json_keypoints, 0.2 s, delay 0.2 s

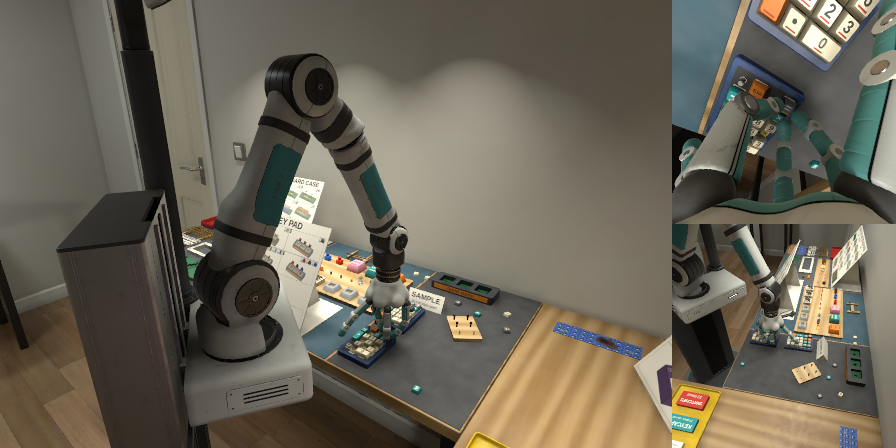R 411 156 42, 0 0 -100, 23 -97 0, 15, tips 0 -14 146, 109 -35 133, 10 14 147, -10 13 145, -109 -36 132. Base. Camera 55 -645 644, 26 90 -34, 96 -28 -2
{"arm": {"points": [411.8, 156.3, 162.2, 407.4, 173.1, 42.1, 415.4, 138.8, 42.2], "thumb": [0.0, -14.1, 146.3], "index": [109.0, -34.8, 132.8], "middle": [9.6, 13.6, 147.2], "ring": [-9.5, 12.8, 145.4], "little": [-108.9, -35.8, 131.9]}, "base": [0.0, 0.0, 0.000]}

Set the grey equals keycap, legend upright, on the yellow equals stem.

{"arm": {"points": [411.9, 156.4, 161.9, 405.6, 181.1, 41.9, 417.4, 131.0, 42.0], "thumb": [0.0, -25.9, 147.0], "index": [112.2, -35.8, 129.6], "middle": [12.6, 18.6, 147.2], "ring": [-13.5, 18.9, 146.4], "little": [-112.0, -36.8, 129.8]}, "base": [-0.1, 0.1, 0.000]}
